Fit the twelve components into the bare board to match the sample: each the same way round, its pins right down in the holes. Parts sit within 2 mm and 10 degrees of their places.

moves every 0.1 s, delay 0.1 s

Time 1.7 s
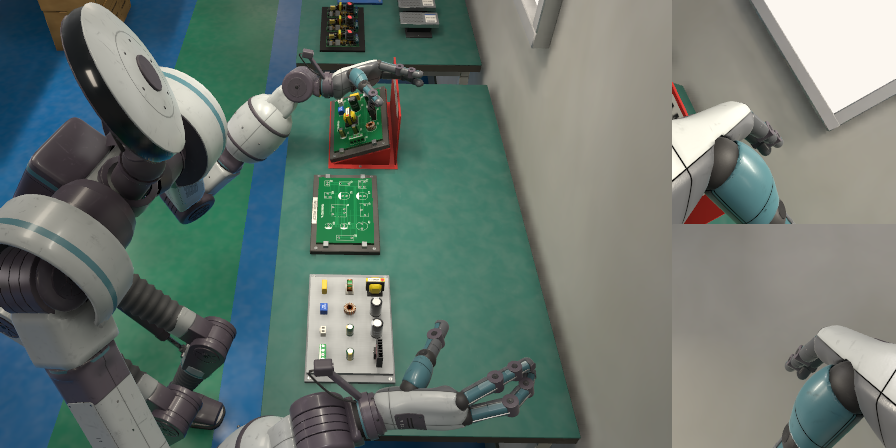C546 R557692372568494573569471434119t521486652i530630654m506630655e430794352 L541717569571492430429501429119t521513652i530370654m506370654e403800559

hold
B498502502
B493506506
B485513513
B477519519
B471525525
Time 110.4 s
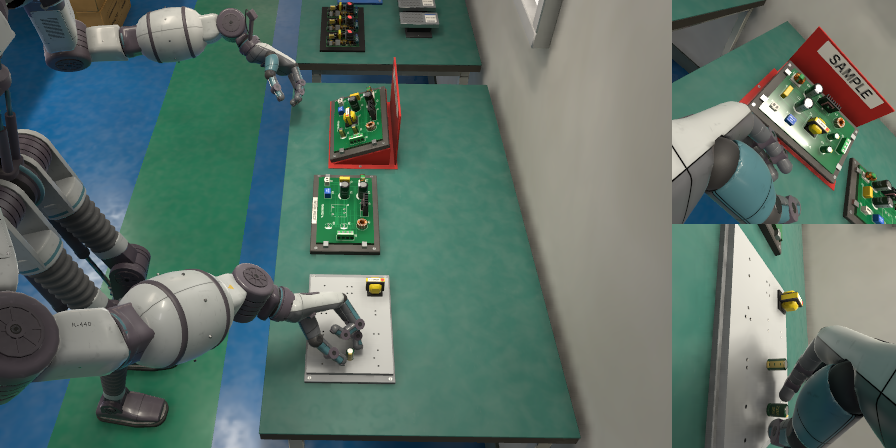C546 R512768419553570452571495570011t521536653i523579655m509554593e400667356 L472753612524541412421456458030t522467653i530417654m506417654e324724626

Rt500504500i500495500
Rt500504500i500495500
Rt500504500i501495500
Rt500501500i500498500
Rt501504499i501495498m500500499
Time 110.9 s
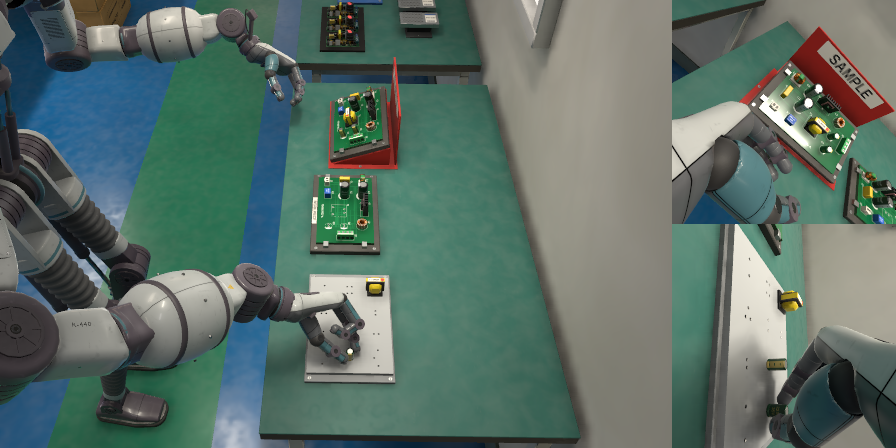C546 R512768419553570452571494570003t521540654i524573656m509554593e400667356 L472753612524541412421456458030t522467653i530417654m506417654e324724626

Rt501507498i501492497m500499496
R500497500t501508498
R500492500t500509498i501491498m500500496
R500485501m500500496
R500480503t501508498m500500496
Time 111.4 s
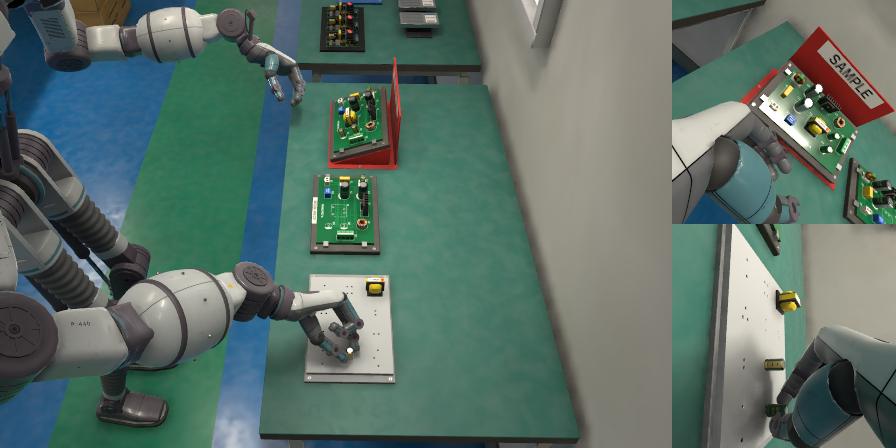C546 R512766419553570452571495570002t521541653i524572655m509554588e400665355 L472753612524541412421456458030t522467653i530417654m506417654e324724626

R500478510m500500496
R500481520e509493502
R499488533m500500496e517500509
R499495545
R499499552m500500496
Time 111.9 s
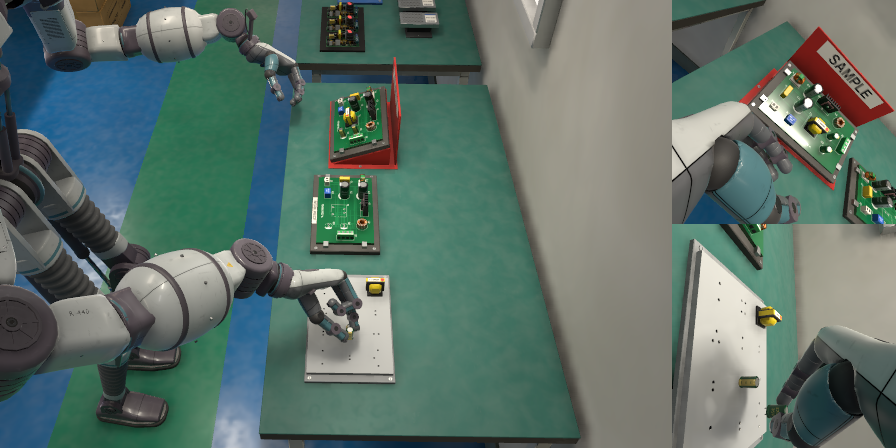C546 R512757429553570452571494570002t521541653i524572655m509554582e405665358 L472753612524541412421456458030t522467653i530417654m506417654e324724626

R499500555e528518525
R499499556m500501498e530517528
R499499556e529518530
R498501556e528520532
R498500556e527519534
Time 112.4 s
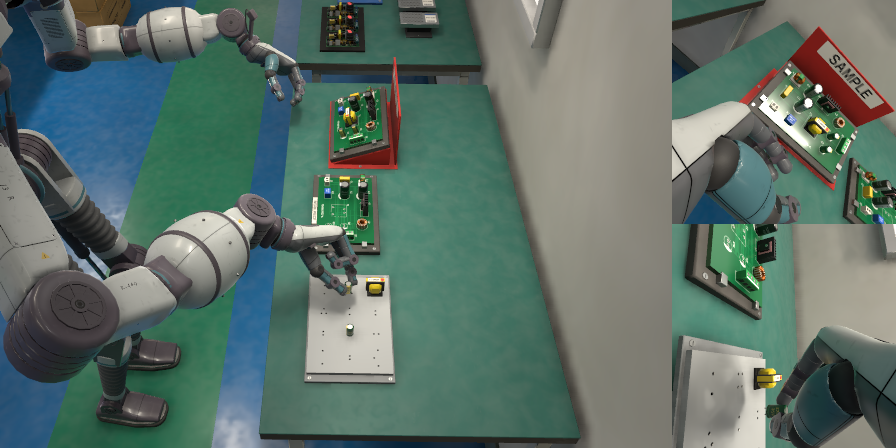C546 R511757458552570452571495570002t521541653i524572655m509555579e420674372 L472753612524541412421456458030t522467653i530417654m506417654e324724626

R498500556e527519536
R499499556e526518538
R498501556e525518540
R499499556e523517542
R498501553e520516542
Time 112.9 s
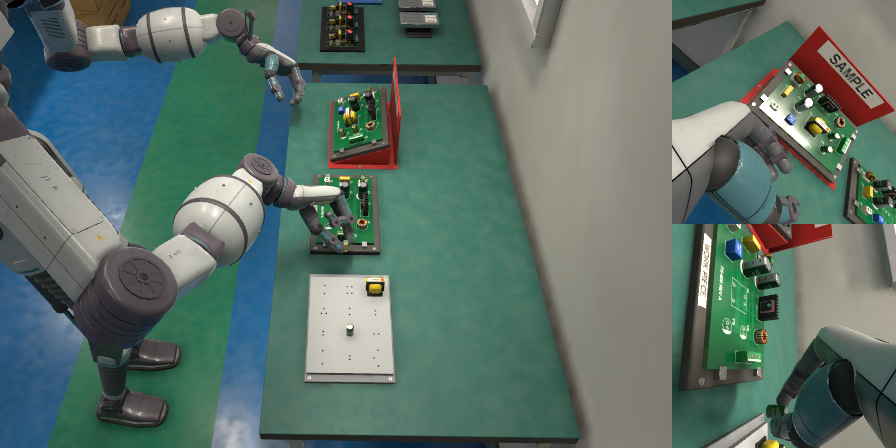C546 R510757488552570452571495570002t521541653i524572655m509555579e433684393 L472753612524541412421456458030t522467653i530417654m506417654e324724626

R499503548e516515539
R499507538e511513533
R499513525e506512524
R499514513e502509514
R499513505
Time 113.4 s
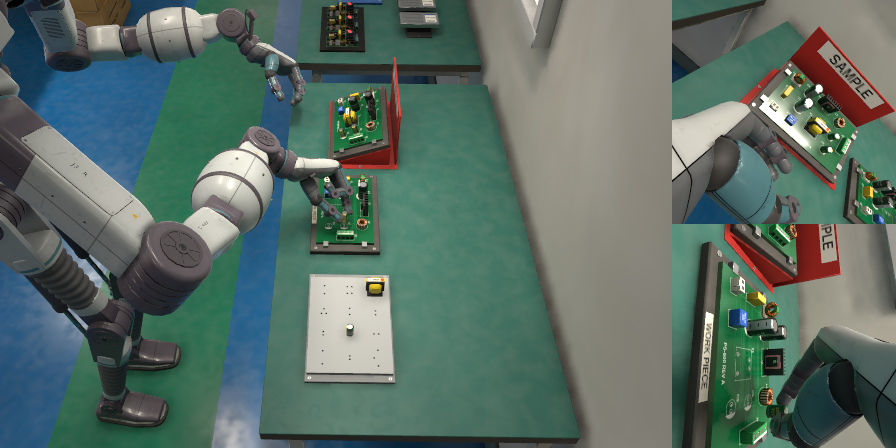C546 R510761508552570451572495570002t521541653i524572655m509555579e439691409 L472753612524541412421456458030t522467653i530417654m506417654e324724626

R500509501
R500506500
R500503500
hold
hold
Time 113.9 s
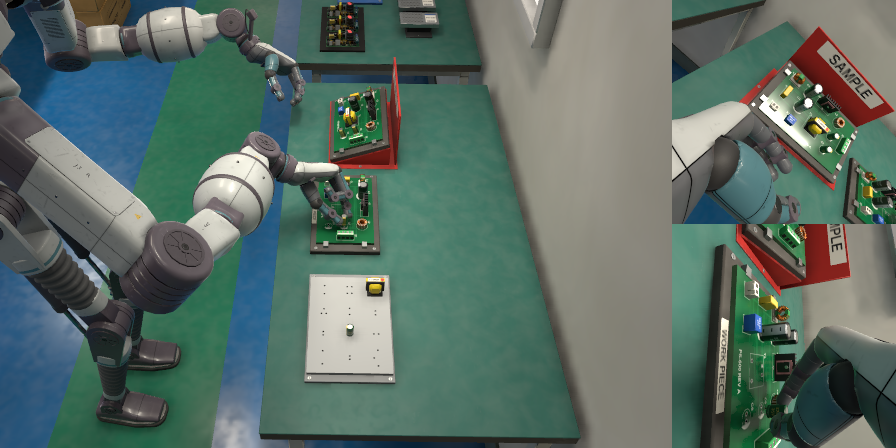C546 R510764509553570452571495570002t521541653i524572655m509555579e438692409 L472753612524541412421456458030t522467653i530417654m506417654e324724626

hold
R500501500501501499500
R501502500502501498500
R501503500502501499500
R501502499
R500502500501500499500
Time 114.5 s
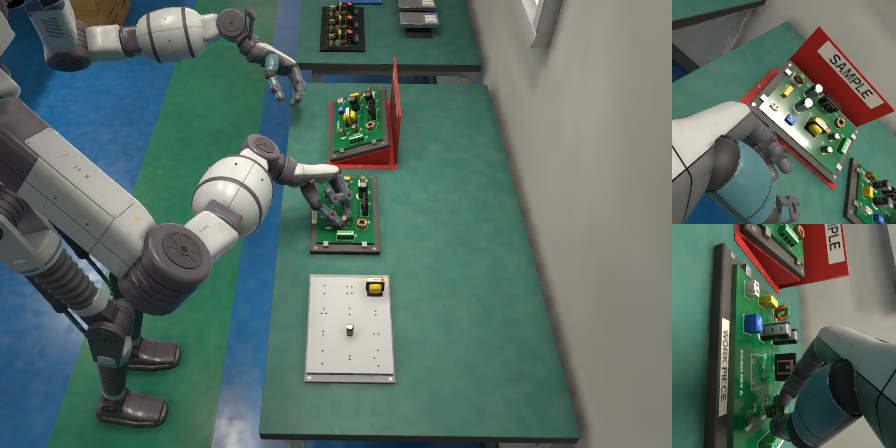C546 R510765508553570453572492569002t521541653i524572655m509555579e437693409 L472753612524541412421456458030t522467653i530417654m506417654e324724626

R500502500
R500503500
R500503500
R500503500t502509497i501492497m500501499
hold
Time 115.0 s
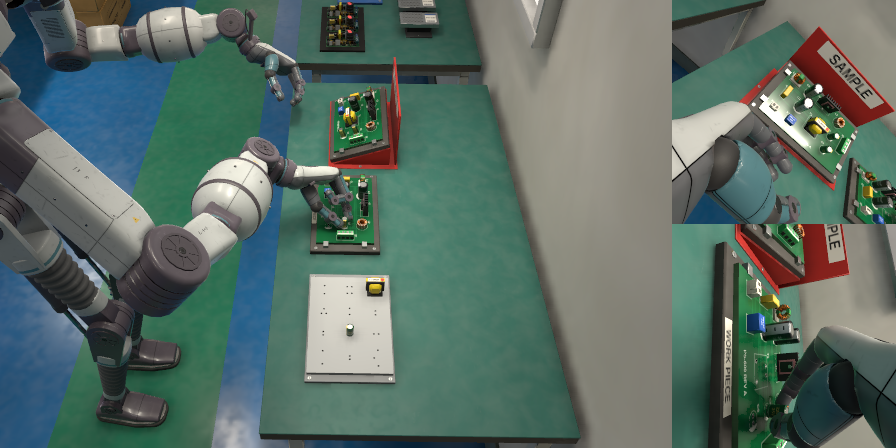C546 R510767509554570453572491569002t521541653i524572655m509555579e436694409 L472753612524541412421456458030t522467653i530417654m506417654e324724626

hold
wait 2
Rt501504499i500496499
Rt500499500i500499500
Ri500501500
Rt500499500
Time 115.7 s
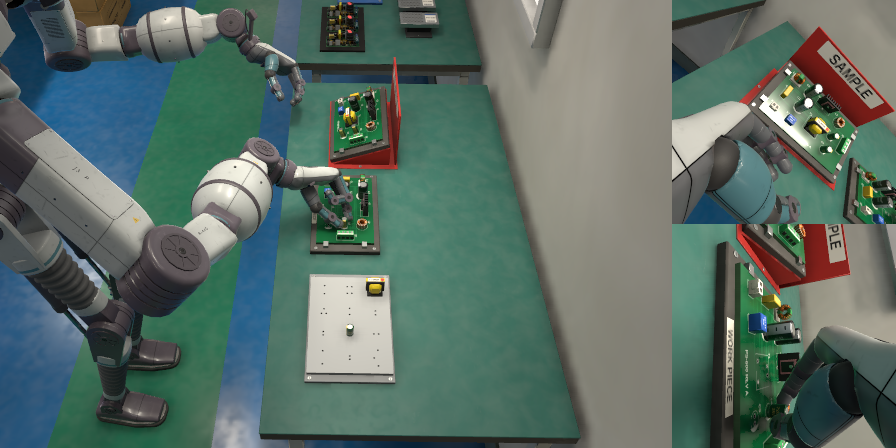C546 R510767508554570453572491569004t521540653i524573655m509556578e436694409 L472753612524541412421456458030t522467653i530417654m506417654e324724626

Ri500501500
Rt500499500i500501500
Rt500495500i499506500m500500501
Rt501492500i499510499m500500502
Rt500495500i499507499m500499509
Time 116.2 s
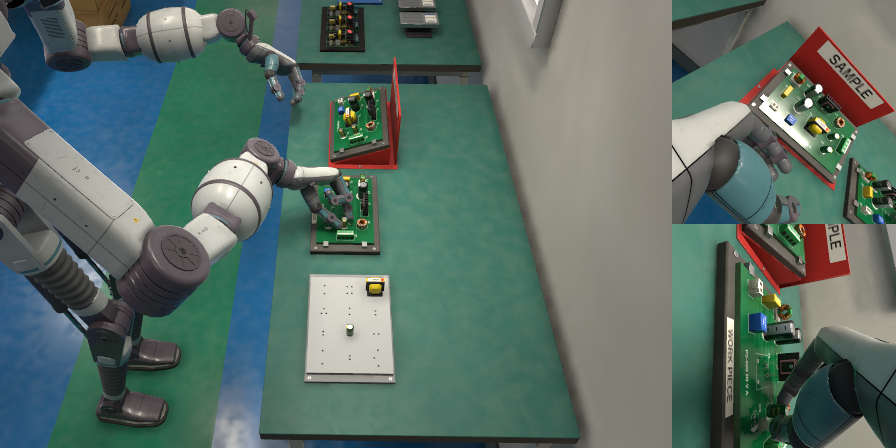C546 R510767508554570453572491569009t521537653i524576655m509556579e436694409 L472753612524541412421456458030t522467653i530417654m506417654e324724626

Rt500499500m500499506
R500498500t500502500m500498510
R500494500m499500506
R500488498m499500506
R500484496500501500500e504491495
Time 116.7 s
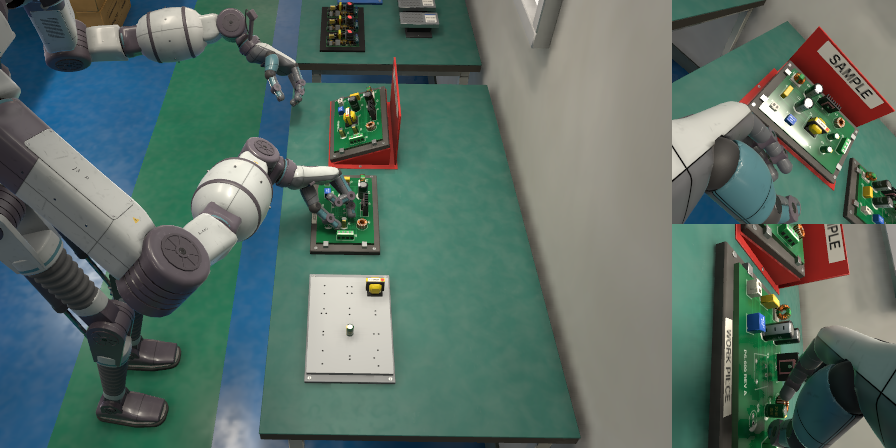C546 R510765508554570453572491569013t521534653i523582654m509554590e436693408 L472753612524541412421456458030t522467653i530417654m506417654e324724626

R501485489499503500500m500500502
R501489479498504500500
R501495467498507499500
R502498456497509498500e490495479
R502501450497510498500e490493478
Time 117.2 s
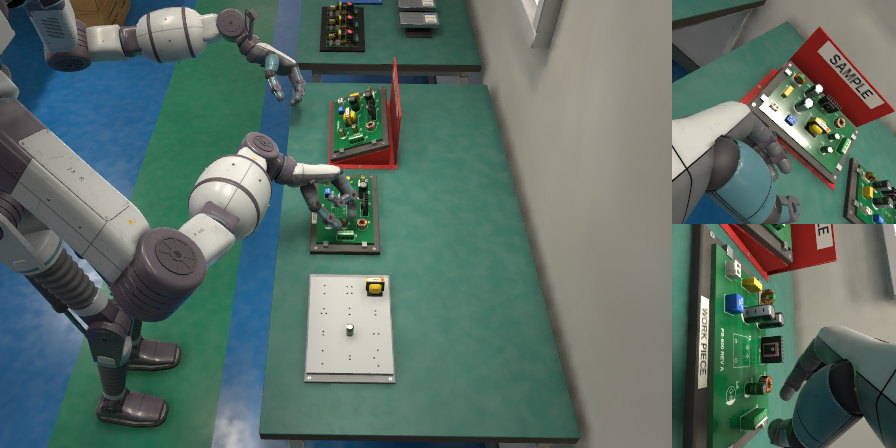C546 R510759497550569448577492563013t521535653i523582654m508554592e434690401 L472753612524541412421456458030t522467653i530417654m506417654e324724626

R504500447496511498500e489493477
R503502448496511499500e488495478
R503500448496511499500e488495479
R503499447496511499500e488494480
R503500447496511499500e488494481
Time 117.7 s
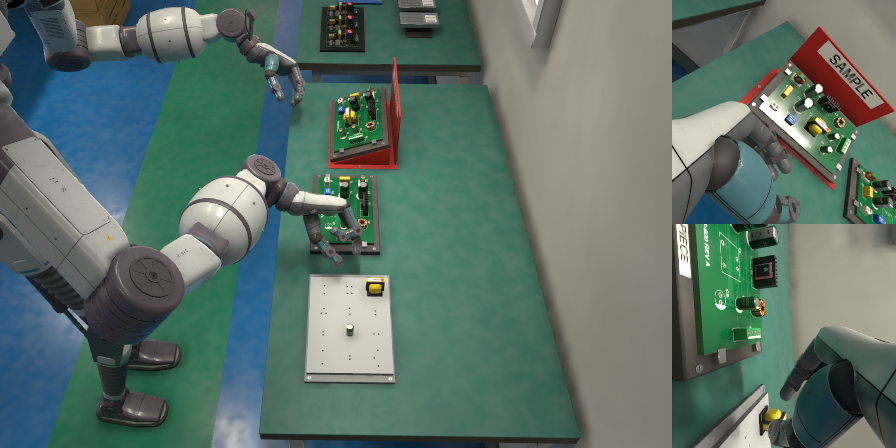C546 R511759469541564435587493548013t521535653i523582654m508554592e428687389 L472753612524541412421456458030t522467653i530417654m506417654e324724626

R503501447496511499500e489493482
R503501448496511499500e489493484
R503503451495510499500e490495486
R503507458496508500500e492498490
R501513469497506500500e494502495
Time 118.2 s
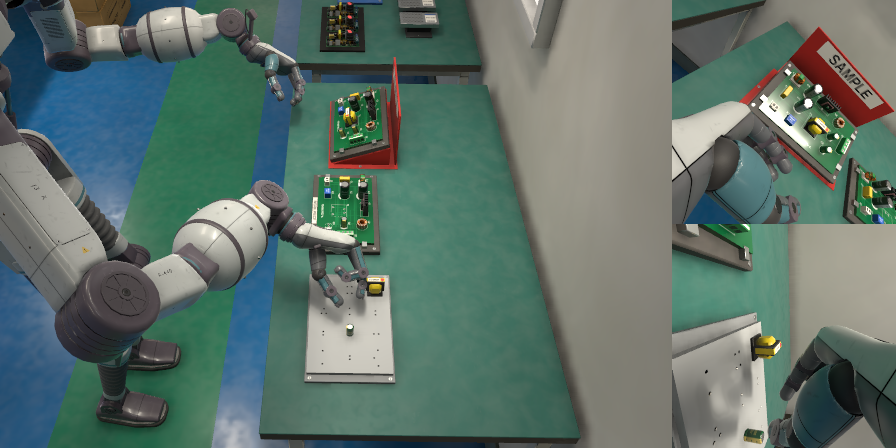C546 R512760441529558424595494531013t521535653i523582654m508554592e422684380 L472753612524541412421456458030t522467653i530417654m506417654e324724626

R502514480498504500500
R501516490499502500500
R500515497500501500500
R500510500
R500505500
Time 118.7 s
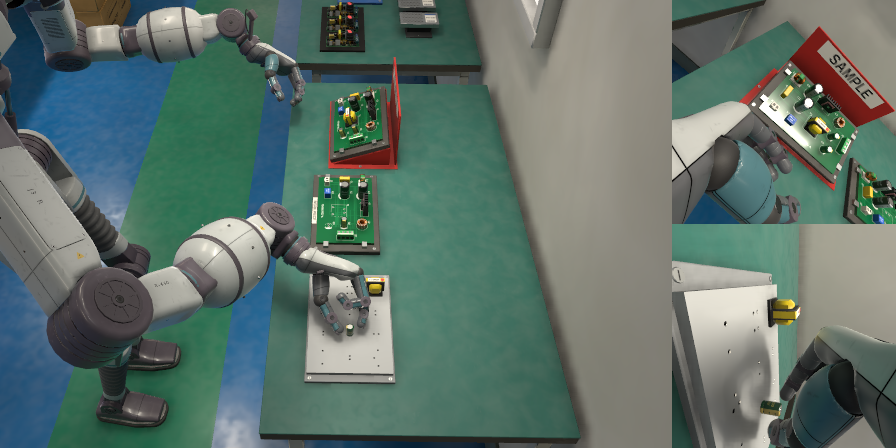C546 R513767434524557421596495526013t521535653i523582654m508554592e421686381 L472753612524541412421456458030t522467653i530417654m506417654e324724626

hold
hold
hold
Rt500503500i500499500
Rt500504500i500497500
hold
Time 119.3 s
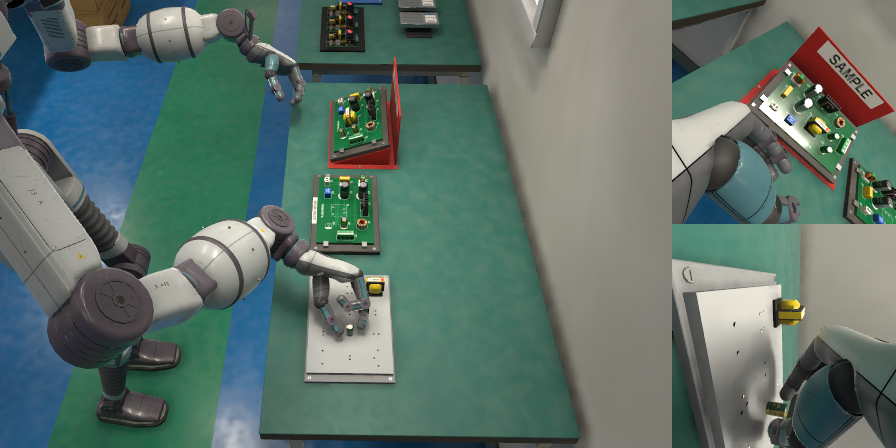C546 R513768434524557421596495526011t522537653i523581654m508554592e421686381 L472753612524541412421456458030t522467653i530417654m506417654e324724626

Rt500504500
Rt500503500i500497500
Rt500503500
Rt499503500i500497500
Rt499503500i500497500
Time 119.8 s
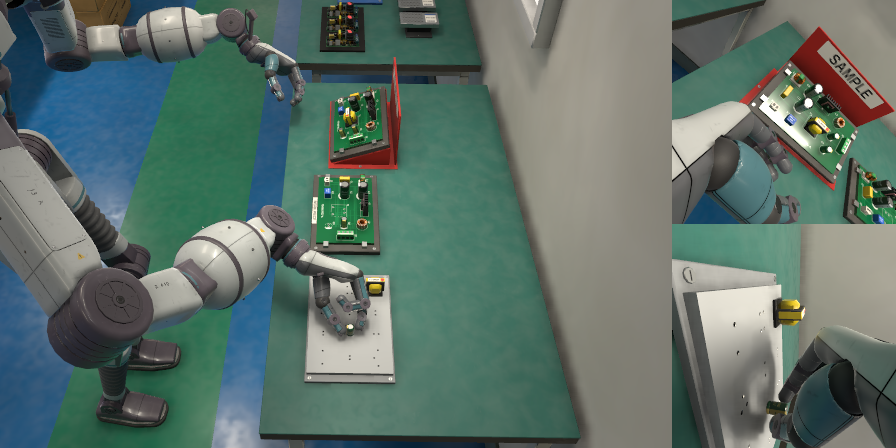C546 R513768434524557421596495526004t522541653i524577654m508554592e421686381 L472753612524541412421456458030t522467653i530417654m506417654e324724626

Rt500503500i501497500
Rt500501500i500501500
Rt500502499i500498499
Rt501506498i501495498m500500497
Rt501507498i501493498m500499496
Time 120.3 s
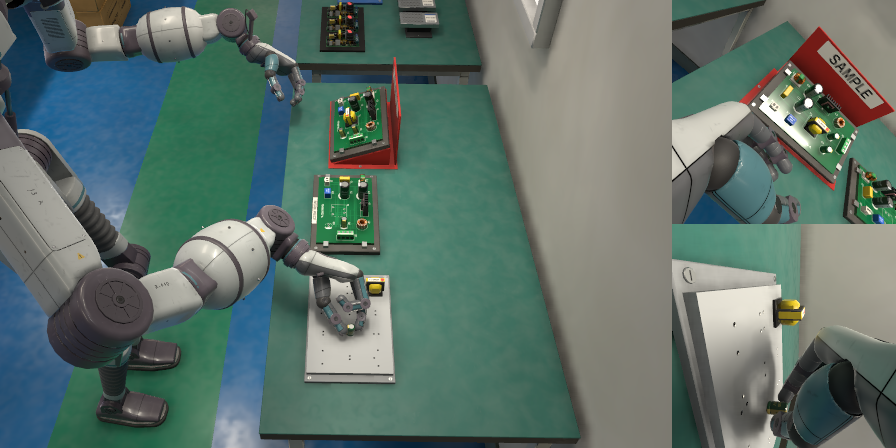C546 R513768434524557421596495526002t521543653i524576654m508554592e421686381 L472753612524541412421456458030t522467653i530417654m506417654e324724626

hold
R500498500m500500496
R500493500m500500496
R500486501m500500496
R500481502500499500500m500500496e502490495
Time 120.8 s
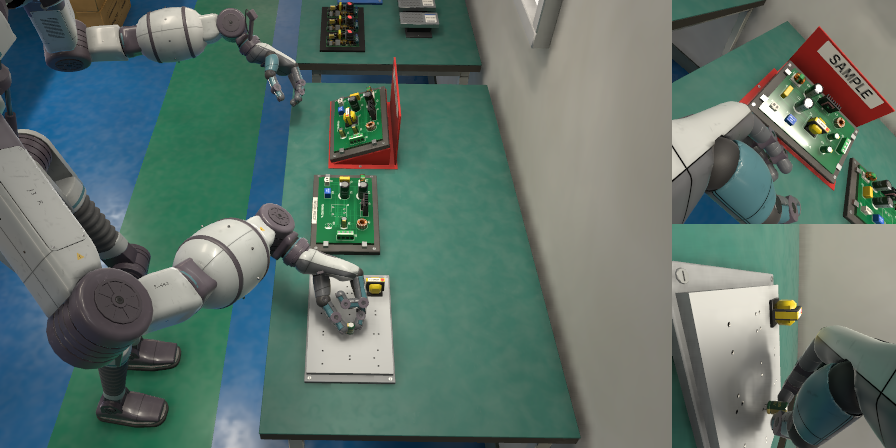C546 R513765434525557422596495526001t521543653i524575654m509554586e421685380 L472753612524541412421456458030t522467653i530417654m506417654e324724626

R499481506500496500500
R497485512500493500500m500500496
R494493519500489500500
R494497524500484500500m500501497
R493499528500482500500e498493493
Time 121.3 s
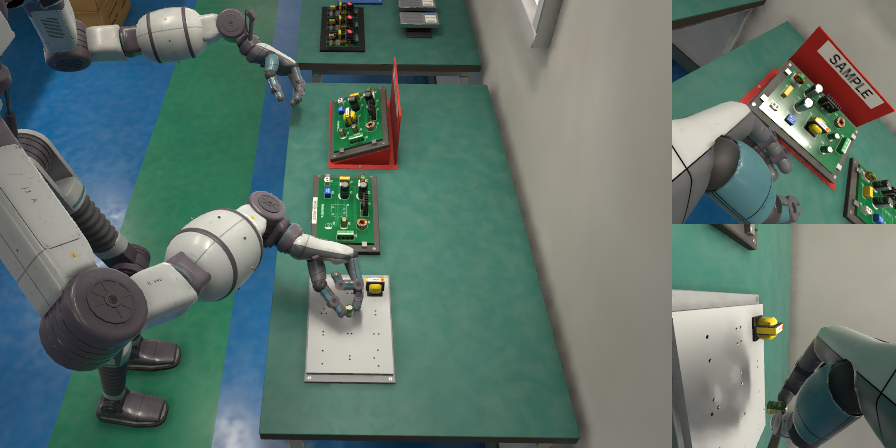C546 R511759442537557427591495542001t521543653i524575654m509554581e420682377 L472753612524541412421456458030t522467653i530417654m506417654e324724626

R492500529500481500500e499492494
R492500530500481500500m500501499e499493494
R493500530501480500500e498494494
R493500530501480500500e498494494
R493500529501480500500e498493494
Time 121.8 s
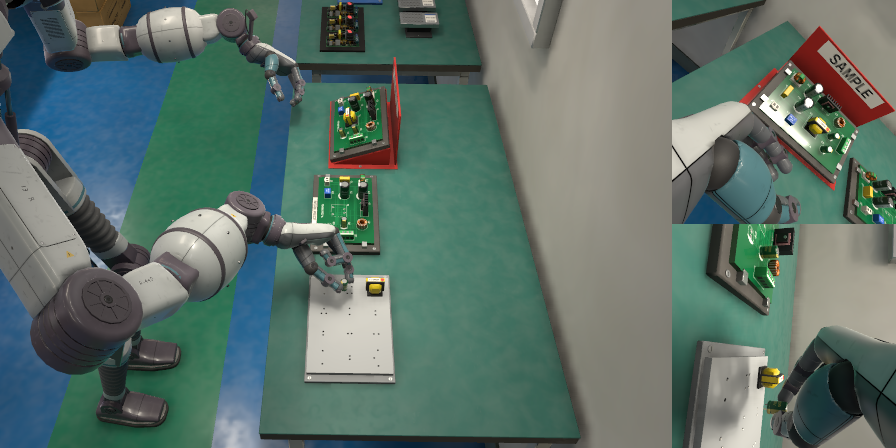C546 R508759459560557444571495570002t521544653i524575654m509556579e420678374 L472753612524541412421456458030t522467653i530417654m506417654e324724626

R493500528500480500500e499492495
R493501528500480500500e500492496
R494500529501480500500
R494500529501480501500
R494500529501480501500
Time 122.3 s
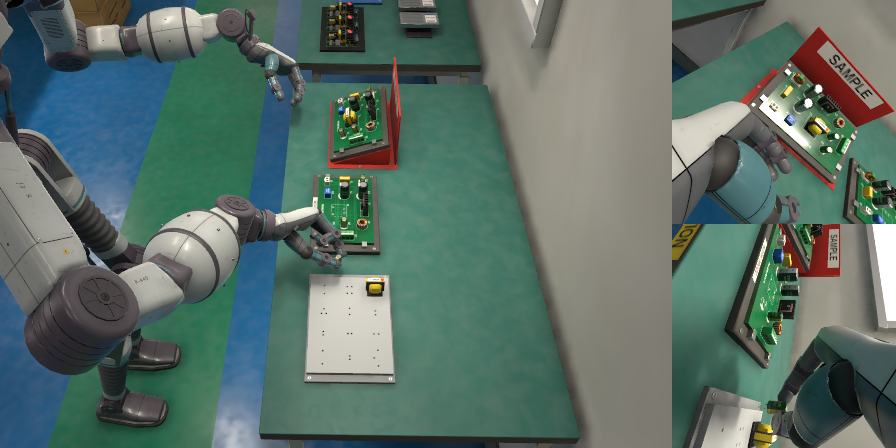C546 R505759475576557468542495591002t521544653i524575654m509556579e420675373 L472753612524541412421456458030t522467653i530417654m506417654e324724626

R495500529501480500500
R495501528500480500500e507493501
R495500528500480501500e509491503
R496500529501480501500e509493504
R496500529501480501500e509495505
